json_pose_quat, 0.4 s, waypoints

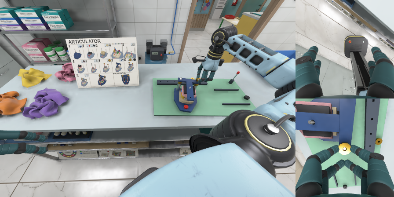R 335 -555 130, 0 -1 -100, 76 -65 0, 20, tips 18 -18 130, 19 18 131, -19 6 127, -19 -6 127. L 349 216 214, 0 0 -100, 0 -100 0, 112, tips 19 66 131, 19 -66 131, -19 -66 131, -19 66 131. Base. Head -33 50. Camera 116 -43 511, 54 -35 -76, -55 -84 0
{"right": {"position": [0.335, -0.555, 0.130], "rotation": [0.002, 0.909, 0.417, -0.002], "gripper": 0.020, "thumb": [0.018, -0.018, 0.130], "index": [0.019, 0.018, 0.131], "middle": [-0.019, 0.006, 0.127], "ring": [-0.019, -0.006, 0.127]}, "left": {"position": [0.349, 0.216, 0.214], "rotation": [0.000, -1.000, -0.001, 0.001], "gripper": 0.112, "thumb": [0.019, 0.066, 0.131], "index": [0.019, -0.066, 0.131], "middle": [-0.019, -0.066, 0.131], "ring": [-0.019, 0.066, 0.131]}, "base": [0.000, 0.000, 0.000], "head": [-0.580, 0.868]}

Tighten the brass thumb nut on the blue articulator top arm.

{"right": {"position": [0.329, -0.537, 0.130], "rotation": [0.000, 0.995, -0.097, 0.001], "gripper": 0.005, "thumb": [0.018, -0.009, 0.128], "index": [0.019, 0.004, 0.125], "middle": [-0.019, 0.003, 0.126], "ring": [-0.019, -0.004, 0.126]}, "left": {"position": [0.350, 0.216, 0.214], "rotation": [-0.001, -1.000, 0.000, 0.001]}}
